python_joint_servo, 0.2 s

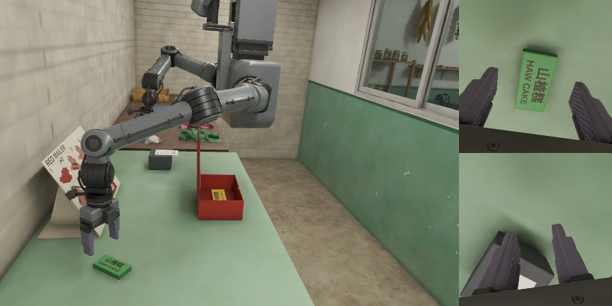R joints 113 47 -124 125 -65 -11 -53, 444 -241 152, 26 -3 -97, 57 -80 18, 37. L joints 97 49 -125 59 -65 19 -119, 555 516 82, 0 0 -100, -67 -74 0, 80. Torso joints 733. Base. Camera 452 1366 643, -27 -91 -32, -96 26 7
right.servo_j([1.970, 0.824, -2.161, 2.182, -1.143, -0.201, -0.925])
right.gripper.move(0.037)
left.servo_j([1.686, 0.855, -2.185, 1.035, -1.138, 0.329, -2.073])
left.gripper.move(0.080)
torso.move(0.733)
base.move(0.000, 0.000, 0.000)

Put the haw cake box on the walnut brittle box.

left.servo_j([1.665, 0.873, -2.184, 1.045, -1.115, 0.318, -2.074])
left.gripper.move(0.077)
